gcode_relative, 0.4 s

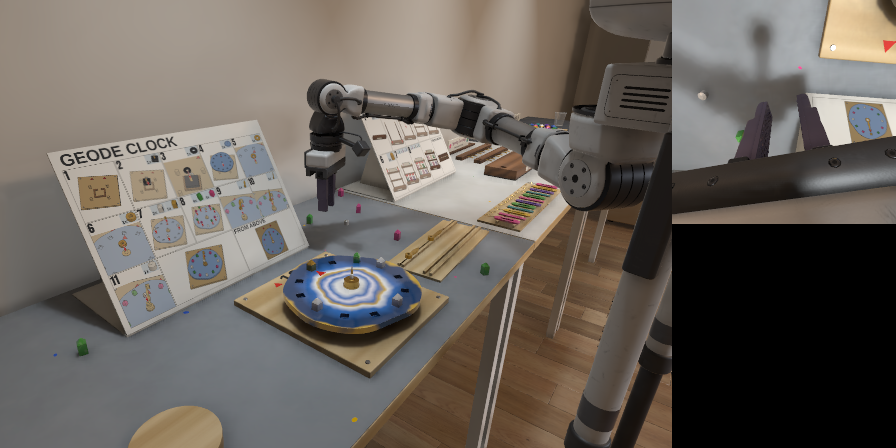R 693 217 101, 0 0 -100, -50 87 0, 28. Base. Camera -14 777 426, 71 -59 -38, -64 -77 1

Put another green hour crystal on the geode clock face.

G91 G1 X80.8 Y-27.4 Z-12.8 A0.2 B0.2 C-5.9 S27.7
